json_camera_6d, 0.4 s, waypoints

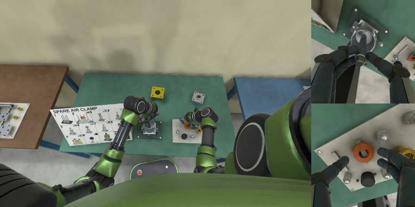R 223 145 992, 0 45 89, 92 35 -17, 52, tips 0 -35 146, 12 34 147, -12 34 147. L -36 89 838, -5 48 88, 91 -34 24, 12, tips 0 13 145, 12 -16 146, -12 -16 147. Base. Camera 1001, 0 -45 -89
{"right": {"position": [0.223, 0.145, 0.992], "rotation": [0.393, -0.820, 0.415, 0.919, 0.353, -0.175], "gripper": 0.052, "thumb": [0.000, -0.035, 0.146], "index": [0.012, 0.034, 0.147], "middle": [-0.012, 0.034, 0.147]}, "left": {"position": [-0.036, 0.089, 0.838], "rotation": [-0.415, -0.808, 0.419, 0.909, -0.342, 0.240], "gripper": 0.012, "thumb": [0.000, 0.013, 0.145], "index": [0.012, -0.016, 0.146], "middle": [-0.012, -0.016, 0.147]}, "base": [0.000, 0.000, 0.000]}

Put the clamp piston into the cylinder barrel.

{"right": {"position": [0.223, 0.155, 1.012], "rotation": [0.394, -0.821, 0.414, 0.919, 0.353, -0.175], "gripper": 0.052, "thumb": [0.000, -0.035, 0.146], "index": [0.012, 0.034, 0.147], "middle": [-0.012, 0.034, 0.147]}, "left": {"position": [-0.062, 0.070, 0.800], "rotation": [-0.424, -0.846, 0.324, 0.906, -0.397, 0.147], "gripper": 0.040, "thumb": [0.000, 0.028, 0.145], "index": [0.012, -0.027, 0.146], "middle": [-0.012, -0.031, 0.146]}, "base": [0.000, 0.000, 0.001]}
